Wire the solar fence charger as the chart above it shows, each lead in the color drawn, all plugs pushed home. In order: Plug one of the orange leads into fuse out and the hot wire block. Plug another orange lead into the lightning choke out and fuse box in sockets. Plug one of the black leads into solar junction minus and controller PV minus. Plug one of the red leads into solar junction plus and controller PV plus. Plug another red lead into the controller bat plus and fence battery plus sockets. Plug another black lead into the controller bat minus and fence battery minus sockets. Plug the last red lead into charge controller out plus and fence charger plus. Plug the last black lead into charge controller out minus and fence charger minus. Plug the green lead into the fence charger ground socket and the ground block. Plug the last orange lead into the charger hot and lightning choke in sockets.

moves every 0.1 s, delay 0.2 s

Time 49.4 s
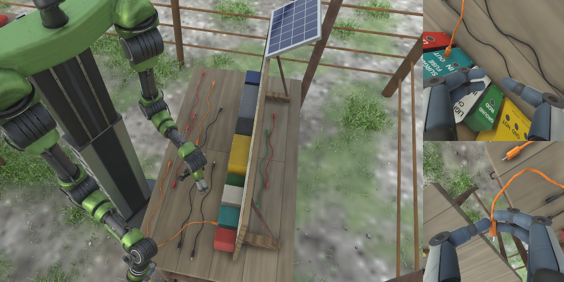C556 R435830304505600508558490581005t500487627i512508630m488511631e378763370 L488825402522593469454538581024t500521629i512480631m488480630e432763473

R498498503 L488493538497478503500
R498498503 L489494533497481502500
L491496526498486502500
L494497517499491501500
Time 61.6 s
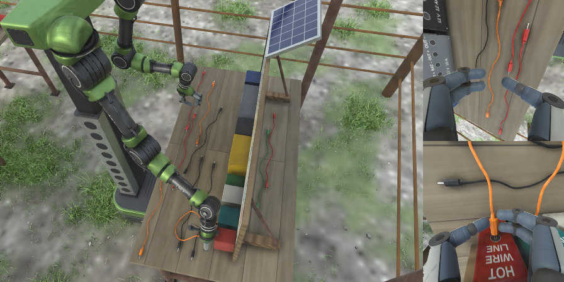C556 R498840345501600510513490599009t500487630i512511630m488515631e435753406 L478822523537592490409538516024t500521629i512480631m488480630e390759549

Rt500502499i500499500m500497499
Rt500508495i500496497m500493497
Rt500513492i500493495m500490495
Rt500514491i500491494m500489494
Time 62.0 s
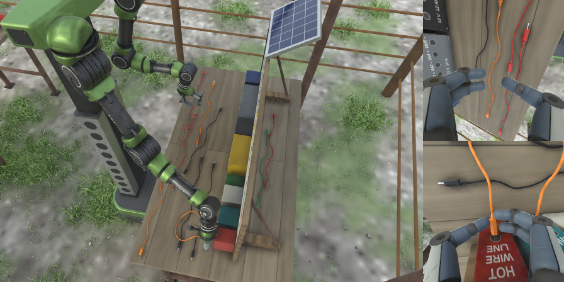C556 R498840345501600510513490599008t500487629i512510631m488514631e435753406 L478822523537592490409538516024t500521629i512480631m488480630e390759549

hold
R500499501500500499500
hold
hold
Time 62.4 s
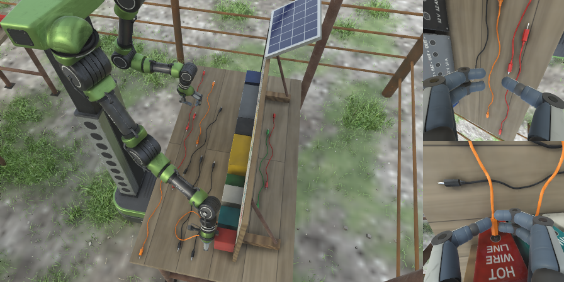C556 R498840345501599510513490599005t500489628i512510630m488513630e435753406 L478822523537592490409538516024t500521629i512480631m488480630e390759549

R501499500500500500500
R503499499
R504497499
R505496499
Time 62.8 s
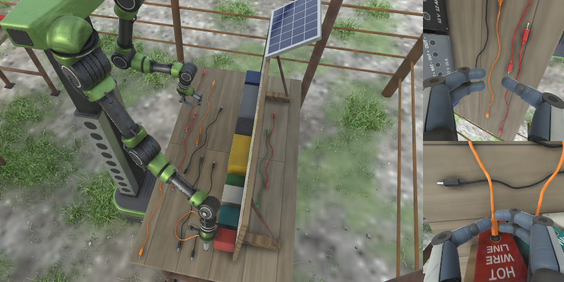C556 R498840345501599510513490599005t500490628i512510630m488514630e435753406 L477822523537592490409538516024t500521629i512480631m488480630e390759549

R506496499
R506497498
R505498499
R505500499
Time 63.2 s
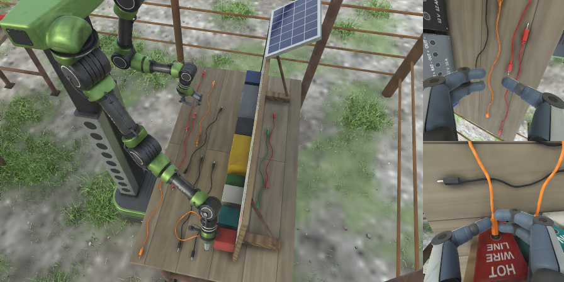C556 R499840345501599510513490599005t500490628i512510630m488514631e436752405 L477822523537592490409538516024t500521629i512480631m488480630e390759549

R506501499
R506501498
R506501498
R507501498
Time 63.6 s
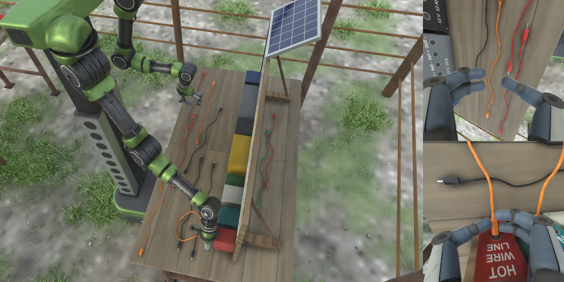C556 R499840345501599510514490599005t500490627i512510630m488514631e437752405 L477822523537592490409539516024t500521629i512480631m488480630e390759549

R507499498
R508498498
R508497498
R509496498
R509497498
R510498498
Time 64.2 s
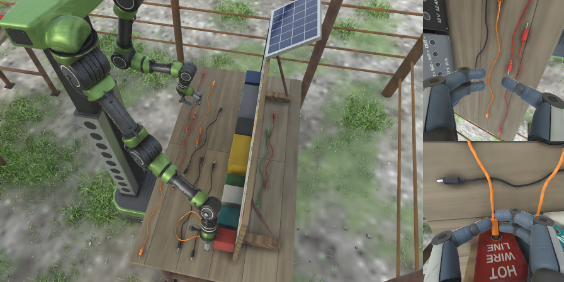C556 R499840345501599510514490599005t500490627i512510629m488514631e437751405 L477822523537592490409539516024t500521629i512480631m488480630e390759549

R512498498
R513498497
R515498497
R516498497
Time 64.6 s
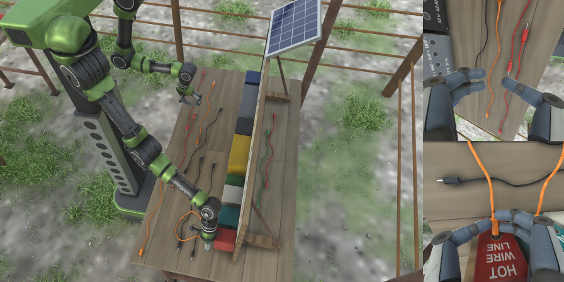C556 R499840345501599510514490599005t500490627i512510629m488514631e438751404 L477822523537592490409539516024t500521629i512480631m488480630e390759549

hold
hold
hold
R506499497t500509494i500492496m500491495
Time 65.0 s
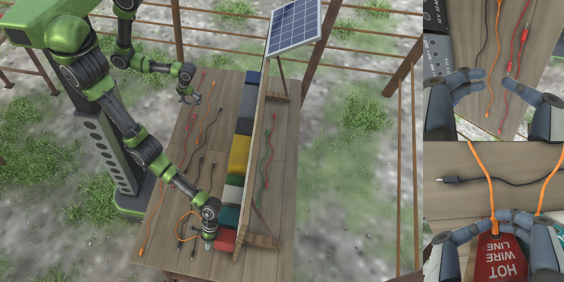C556 R500840345501599510514490599005t500490627i512510629m488514631e438750404 L477822523538592490409539516024t500521629i512480631m488480630e390759549

R500499498500500500500t500501498i500499499m500497497
R499500499t500492502i500507501m500503500
R500500499t500489502i500509501m500506500
Rt500489503i500510502
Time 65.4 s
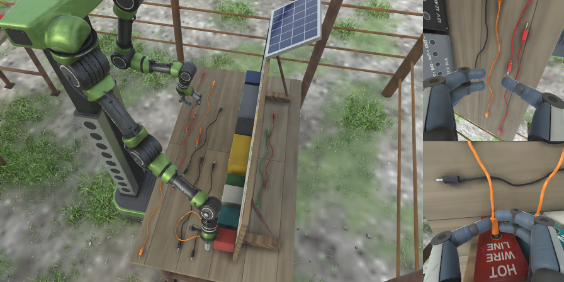C556 R499840345501599510513490599008t500488627i512512629m488515630e437752405 L477822524537592490409539516024t500521629i512480631m488480630e390759549

R499499500t500494501i500508501m500504500
R496498502i500504501m500501500
R494497504500500499500i500501500
R494498504t500501500i500498500
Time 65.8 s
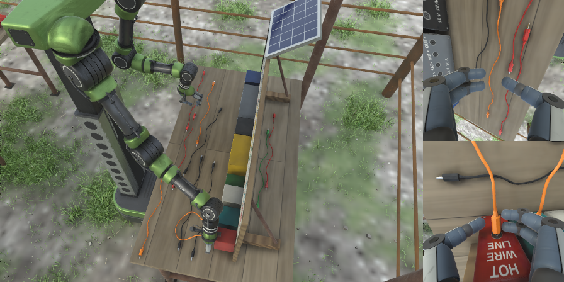C556 R500840344501599510513490599026t500478629i512522631m488520631e437752405 L478822523537592490409538516024t500521629i512480631m488480630e390759549

R496498504
R498499502
hold
hold
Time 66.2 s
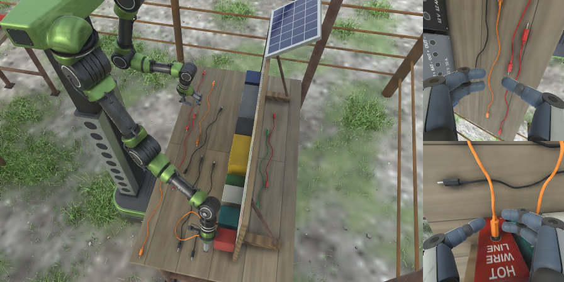C556 R498840345502599510513489599024t500479629i512520631m488520631e435753406 L477822523537592490409538516024t500521629i512480631m488480630e390759549

hold
hold
Rt500505500i500495500m500495500
hold
Rt500505500i500495500m500495500
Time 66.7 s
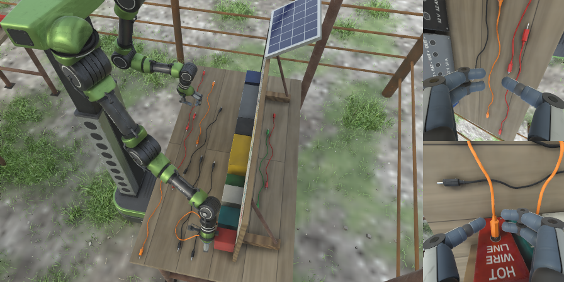C556 R498840345502599510513489599020t500481629i512518631m488518631e435753406 L477822523537592490409538516024t500521629i512480631m488480630e390758549

Rt500505500i500495500m500495500
Rt500505500i500495500m500495500
Rt500505500i500495500m500500499
Rt500499500i500495500m500501499
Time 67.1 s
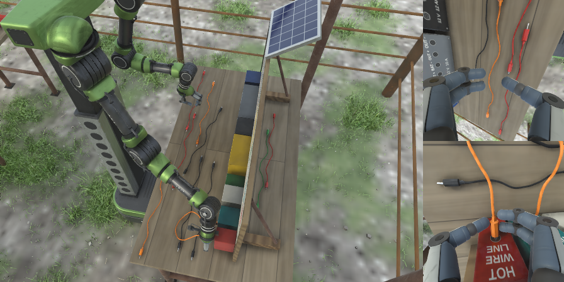C556 R498840345501599510513489599010t500487630i512512631m488514631e435753406 L478822523537592490409538516024t500521629i512480631m488480630e390759549

R499499501t500501499i500499499m500498499
Rt500506496i500496497m500493498
Rt500512493i500493495m500490496
Rt500514490i500490494m500488494
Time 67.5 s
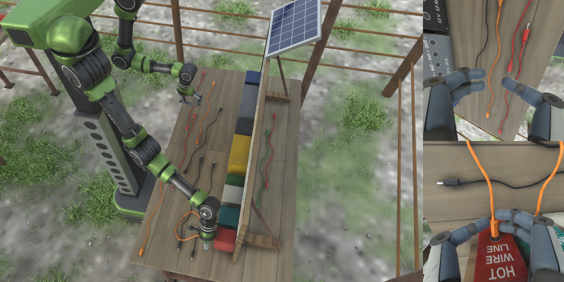C556 R498840345501599510513489599008t500487629i512511630m488514631e435753406 L478822523537592490409538516024t500521629i512480631m488480630e390759549

Rt500513491i500491495
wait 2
R501499500
R503499499
R504497499
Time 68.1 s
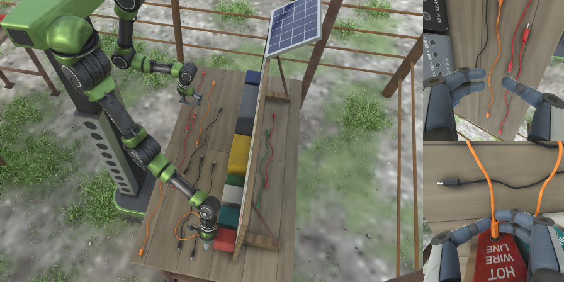C556 R498840345501599511513489599006t500489628i512510630m488513630e435753406 L478822523537592490409538516024t500521629i512480631m488480630e390759549

R505496499
R505496499
R505497499
R506498498
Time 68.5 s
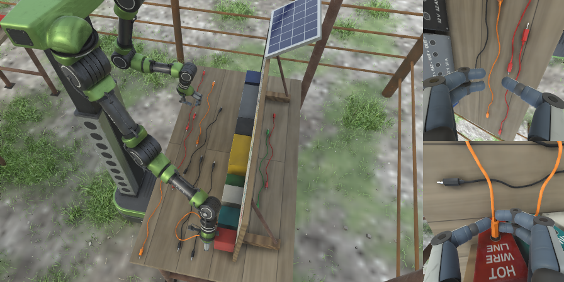C556 R499840345501599511514489599006t500489628i512510629m488513630e436752405 L477822523537592490409539517024t500521629i512480631m488480630e390759549

R506500498
R506500498
R506501499
R507500499
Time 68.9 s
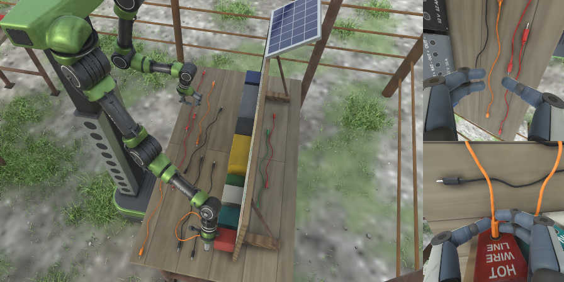C556 R499840345501599511514489598006t500489628i512510629m488513630e437752405 L477822523537592490409539516024t500521629i512480631m488480630e390759549

hold
R507498498
R508497498
R508495498
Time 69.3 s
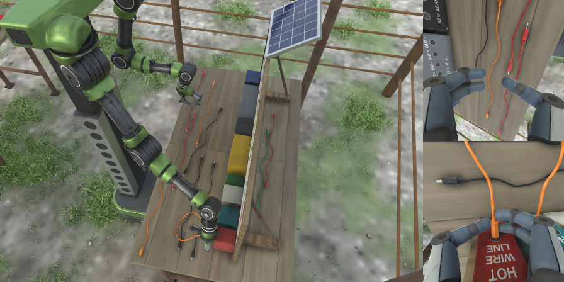C556 R499841345501599511514489598006t500489628i512510629m488513630e437751404 L477822523537592490409539516024t500521629i512480631m488480630e390759549

R509495498
R509496498
R507498498
R508498498
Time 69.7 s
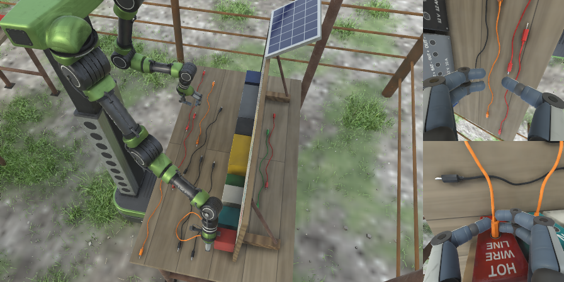C556 R500840345501599511514489598006t500489628i512510629m488513630e438751404 L477822523537592490409539516024t500521629i512480631m488480630e390759549

R510498498
R511498497
R513498497
hold
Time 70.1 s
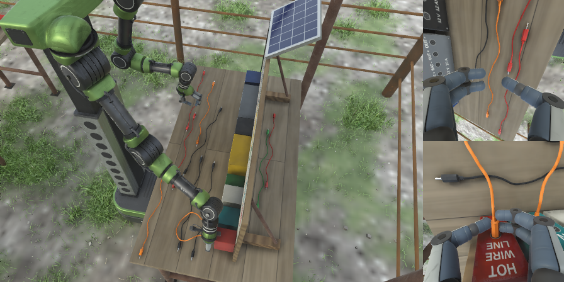C556 R500840345501599511514489598006t500489628i512510629m488513630e438750404 L477822523537592490409539516024t500521629i512480631m488480630e390759549

R512497497
hold
hold
R504498498t500510494i500492496m500491495 L505502508
R498499499t500502498i500499498m500497497 L508504516501500501500
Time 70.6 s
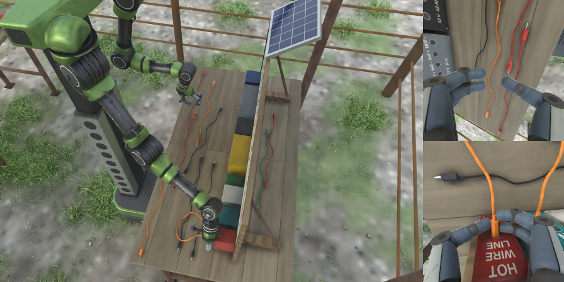C556 R501840345501599511514489598006t500489627i512511630m488513630e439750403 L477822523537592490409539516024t500521629i512480631m488480630e390759549

R498499499500500500500t500493501i500506500m500504499 L511506523501500502500
Rt500490502i500509501m500506500 L511506524502500502500
R499499500t500489502i500509501m500506500 L510506524502500502500
R497497501t500494502i500505501m500505501 L508505525
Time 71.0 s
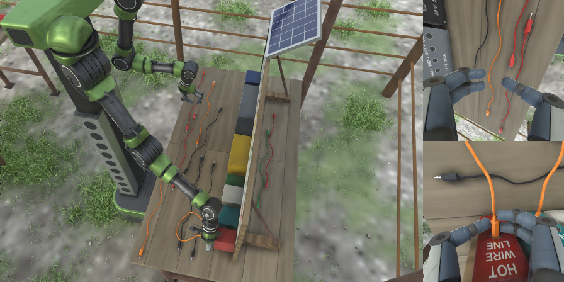C556 R501840345501599511513489599015t500484628i512515630m488517630e438751404 L480823530536593490409537517024t500521629i512480631m488480630e391759545

R492485503500501500500t500498501m500502501 L507504525502500501500
R488473507501503499500 L508505525502500501500
R487473525502509498500m500499500 L509505525502500502500
R489480545503515497500 L509506525
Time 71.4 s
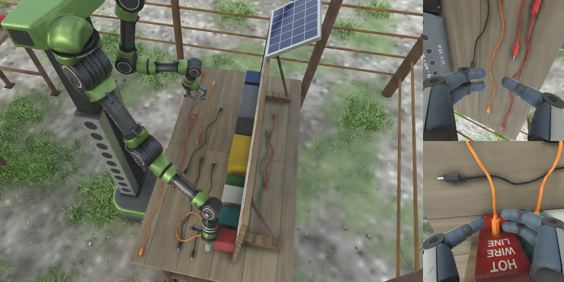C556 R499836345502599511515489598025t500478630i512520631m488521631e434753406 L483825538534594492408535518024t500521629i512480631m488480630e394760541

R491489560503520497500 L509506525502500502500
R493494566504522497500 L510505525
R493497567504523497500 L509505525502500501500
R493498568505523496500 L509505524502500501500
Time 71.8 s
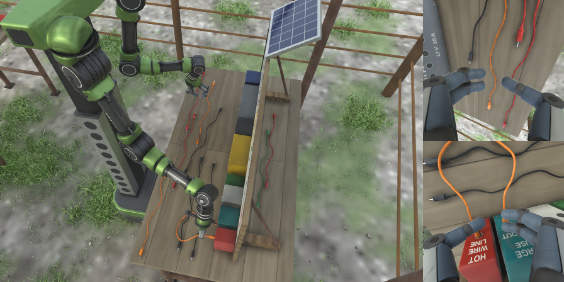C556 R495831362508599513534485593025t500479630i512520631m488520631e424759417 L486828547532595494407532518024t500521629i512480631m488480630e399762539

R493498568505523496500 L508505524502500502500
R493497568505523496500 L509505524502500502500
R493497567505523496500 L509505524502500502500
R493498567505523496500 L510505524502500503500
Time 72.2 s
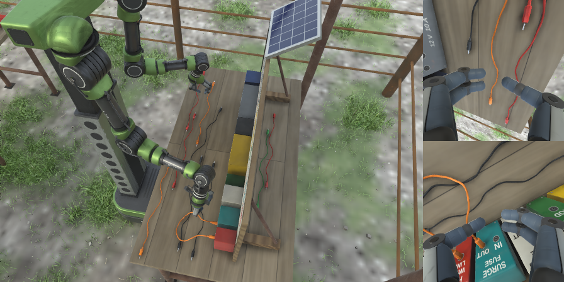C556 R493830388518597514560478577025t500479630i512520631m488520631e415762426 L490830557530595496407530519024t500521629i512480631m488480630e405763538

R493498568505522496500 L510505524501500504500
R492498568505522497500 L510505524501500505500
R492498568505523497500 L509505524501500505500
R492498567505523496500 L509505524501500505500
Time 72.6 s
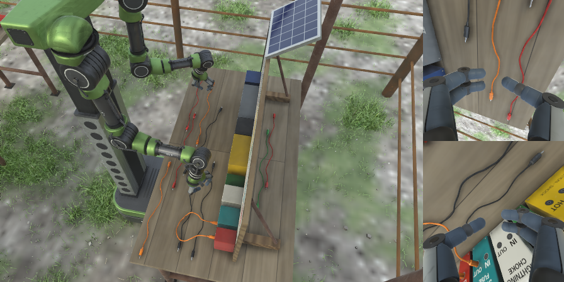C556 R490829412526596513577471557025t500479630i512520631m488520631e406764431 L494832565525597496405525520024t500521629i512480631m488480630e413764539

R493498567505523496500 L509505524501500505500
R493498567505523496500 L509505524501500505500
R494501568505523498500 L509505524501500505500
R493504568505523499500 L509505523501500505500
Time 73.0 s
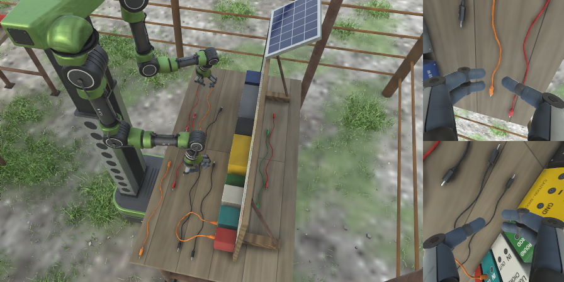C556 R488828435534594508588465532025t500479630i512520631m488520631e399764432 L497834574519598497404519520024t500521629i512480631m488480630e422764542

R493509566505522503500 L510505523501500505500
R491513564505521507500 L510504523501500505500
R492515558504519511500 L510504524501500505500
R493515553503518514500 L509504524501500505500
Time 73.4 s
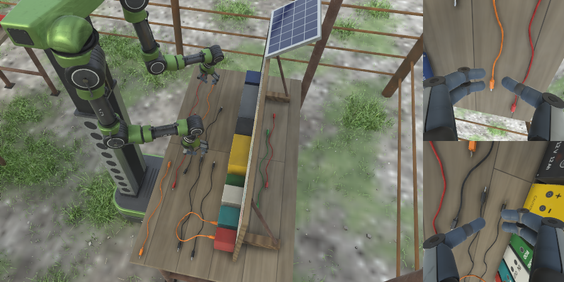C556 R486831455533594504594467509025t500479630i512520631m488520631e400764433 L500836581513599498403514520024t500521629i512480631m488480630e431763546

R495514548501516516500 L509505524501500505500
R496513543501515518500 L509505523502500505500
R496511536500512516500 L508504519501500504500
R497508527500510513500 L505502515501500503500
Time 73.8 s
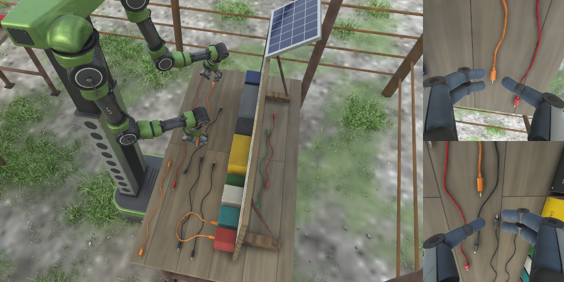C556 R483836472516599500598484489025t500479630i512520631m488520631e413763438 L503838590507600498402507520024t500521629i512480631m488480630e440761551

R497504517 L502501508
R498502508501503504500 L500500504
L499499501
hold
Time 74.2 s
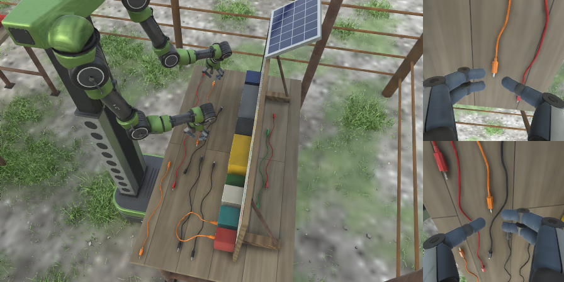C556 R482839480504600498598496480025t500479630i512520631m488520631e420761442 L504839594504600499402504520024t500521629i512480631m488480630e444760553

hold
hold
hold
L499499499
hold
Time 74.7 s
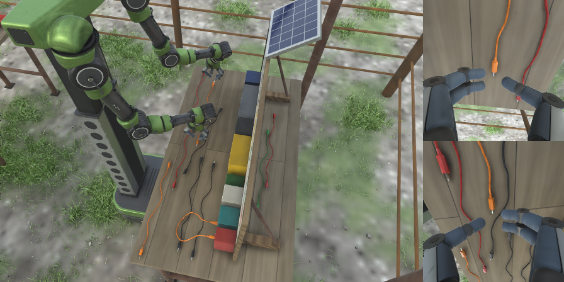C556 R482839480504600499598496480025t500479630i512520631m488520631e421761442 L505839594504600499402504520024t500521629i512480631m488480630e445760553

R498500498 L498499498
hold
L499499498
hold
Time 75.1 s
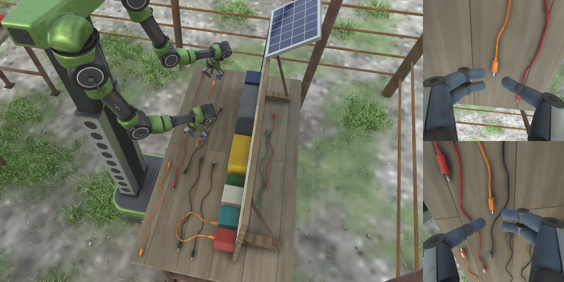C556 R482839480504600499598496480025t500479630i512520631m488520631e421761442 L504839594504600499402504520024t500521629i512480631m488480630e444760553

hold
hold
R499511504499501493500 L498512498
R498523508497501486500 L497525497500499501500
R497531511496501483500 L497533496
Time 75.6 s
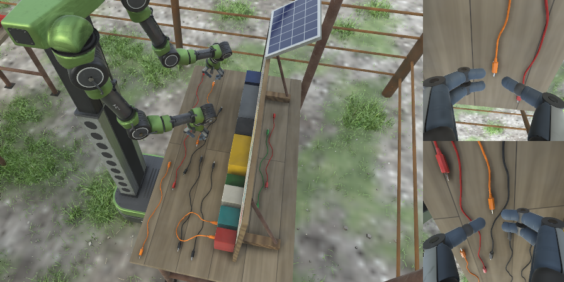C556 R482840480506600499598494480025t500479630i512520631m488520631e420761442 L505840594504600499402504520024t500521629i512480631m488480630e445760553

R497530510497500483500 L497532497
R498526507498500488500 L498527497
R499521503 L499521498
R499515500 L499514499
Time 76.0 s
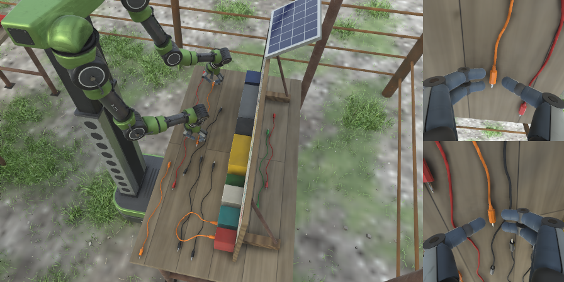C556 R482850483524597495595475480025t500479630i512520631m488520631e415762442 L504851593503600499402503519024t500521629i512480631m488480630e449758555

R499511500 L499510499
R499507499 L499505499
L499504499t500500501
L500504499
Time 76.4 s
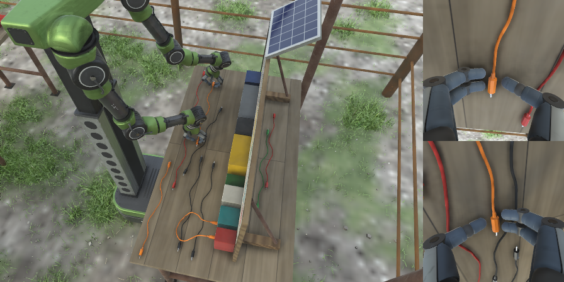C556 R482854484526596495594473480021t500482627i512520631m488520631e416762442 L504855593503600499402503519024t500521628i512480631m488480630e451757556

R501504499t500496503 Lt500501502
Rt500495504 Lt500502503
Rt500494505
Rt500493505
Rt500498504i500497500m500497500 Lt500502503
R498504500500501503500t500499501i500498499m500497499
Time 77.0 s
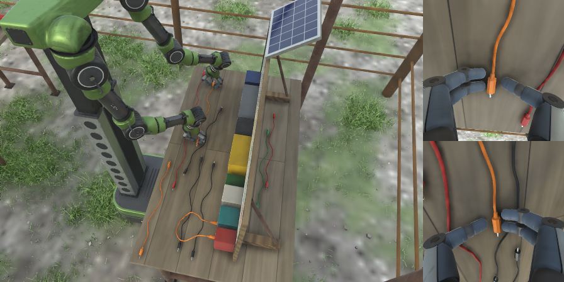C556 R482854484526596495594474480021t500482627i512520631m488520631e416762442 L504855593503600499402503519023t500520628i512480631m488480630e452757557

R496504501501501506500t500504499i500495498m500495498 L500504499500500499500t500502504
R494503501502501509500t500506498i500493497m500493497
R492501502503500510500t500502500i500496499m500496499
R491500502503500510500t500500501i500499500 Lt500502504
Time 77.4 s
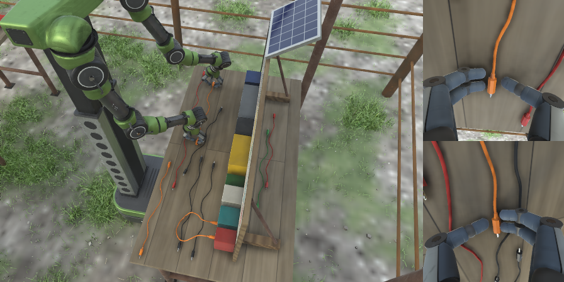C556 R481855484520598495595479479013t500486626i512516629m488516629e418761443 L504855593503600500402503519024t500521629i512480631m488480630e452757556

R491499502503500510500t500495504i500503502m500503503
R492500502502502509500m500504503
R493501502502504508500t500495503
R496502501501506505500t500495503m500501501
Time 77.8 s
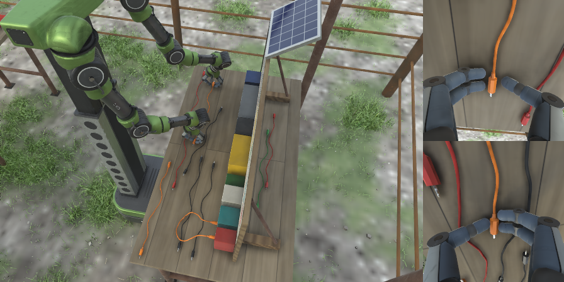C556 R477855485509600498597491478014t500485627i512516630m488516630e422760444 L504854593503600500402503519024t500521630i512480631m488480630e452757556

R498503500501507503500t500495503
R499504500500505501500t500494503m500499499
Rt500494504 Lt500503503
Rt500493504
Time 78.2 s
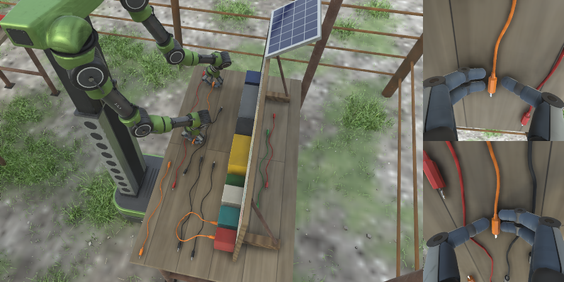C556 R477855485504600499596496471015t500485627i512516630m488517631e423760445 L504854593503600500402503519024t500521630i512480631m488480630e452757556

R499504500500501500500
Rt500492505
Rt500492505 Lt500503502
Rt500491505
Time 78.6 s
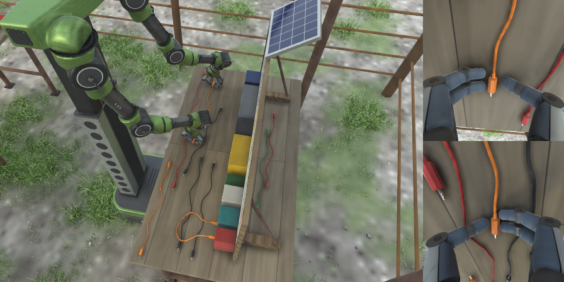C556 R477855485503600499595496470016t500484627i512516630m488517630e423760445 L504854593503600500402503519024t500521630i512480631m488480630e452757556

Rt500491506
Rt500498504i500496500m500496500 Lt500497501i500504500m500504500
Rt500502502m500495500 Lt500496501i500505500m500505500
R498504501t500503502i500495500 Lt500495500i500505500
Rt500503502i500495500m500495500 Lt500496500i500505500m500505500
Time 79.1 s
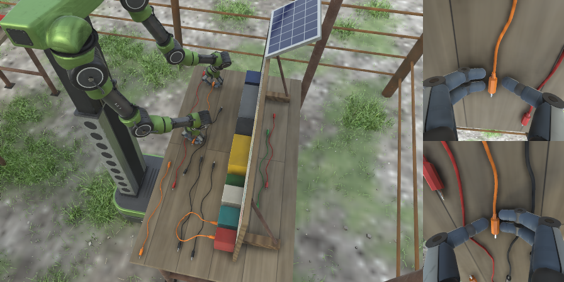C556 R477855485503600499595497470014t500485628i512515630m488515630e423760445 L504855593503600500402503519022t500521629i512481631m488482630e452757556

Rt500497502i500498500m500501500 Lt500496501i500505500m500505500
Rt500502499i500497498m500496498 Lt500497501i500505500m500505500
Rt500507496i500493496m500493496 Lt500497502i500505500m500505500
Rt500511494i500491495m500490495 Lt500503502i500505500m500499500
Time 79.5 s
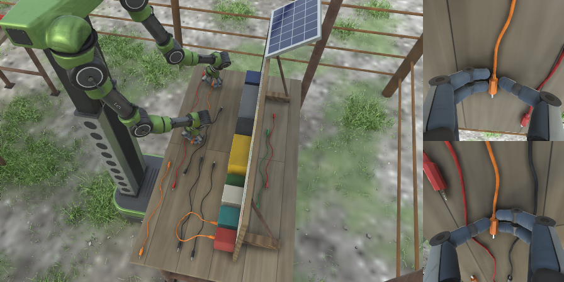C556 R476855485503600499595497470009t500487627i512512630m488513630e423760445 L504855593503600500402503519010t500515628i512488631m488488631e451757556

Rt500510495 Lt500502502i500501500m500501500
Rt500509496 Lt500497499i500503498m500504498
Lt500492496i500506496m500508496
Lt500489494i500509494m500510494
